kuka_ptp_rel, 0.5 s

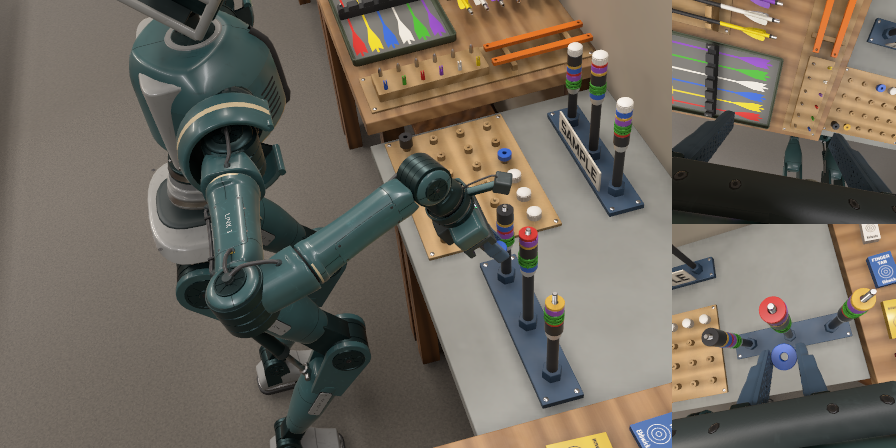R joints 90 98 -78 117 -93 73 19, 411 -458 1017, 48 1 -88, 1 -100 -1, 28. L joints 136 38 -123 69 -57 102 -156, 507 303 1176, 0 0 -100, 0 -100 0, 110. Torso joints 361. Base. Camera 139 -1327 2049, 3 70 -72, 97 -20 -16

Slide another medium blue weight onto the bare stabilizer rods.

R: PTP_REL {A1 1.60, A2 -6.91, A3 -0.76, A4 -24.59, A5 3.28, A6 0.64, A7 -18.22}
R: GRIP(16.8)
L: PTP_REL {A1 0.03, A2 0.28, A3 -0.05, A4 0.50, A5 -0.08, A6 -0.25, A7 0.17}
SET_torso({t1 1.9})
